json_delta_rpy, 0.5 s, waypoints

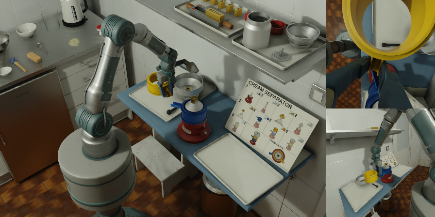R 488 157 197, 3 2 -100, 100 -1 3, 25. Base. Camera -201 -1200 1449, 32 67 -67, 89 -46 -4

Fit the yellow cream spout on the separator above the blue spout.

{"arm": {"position": {"x": 31.8, "y": -165.3, "z": 91.0}, "rotation": {"roll": -2.5, "pitch": 0.3, "yaw": -6.3}, "grip": 0.19}, "base": {"forward": 0.1, "left": -0.1, "turn_left": 0.0}}
